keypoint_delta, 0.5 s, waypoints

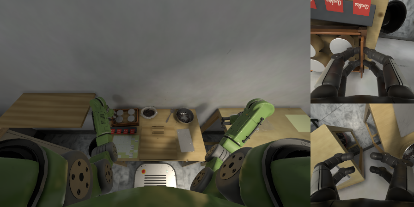R 492 666 263, 0 100 0, -90 0 43, 34, tips 18 -25 131, 18 25 131, -18 25 130, -18 -25 130. L -361 782 401, -1 99 13, -100 0 -9, 0, tips 18 7 145, 18 -8 146, -18 -8 146, -18 7 146. Base. Head 0 55. Camera 855, 0 82 57, 100 0 0

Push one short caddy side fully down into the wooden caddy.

R500500500504500498496500502i500500500m500500500r500500500 L495502499506501501506500501t500471481i500542468m500541469r500459468 B500500500
